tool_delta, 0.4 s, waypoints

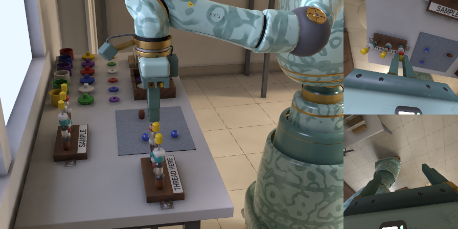R 128 244 1639, 0 100 0, -2 0 100, 110. L -37 392 803, -1 100 0, -14 0 99, 12. Camera 520, 0 44 90, 100 1 0

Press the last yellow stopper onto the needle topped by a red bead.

R500500500 L500500499500500500528
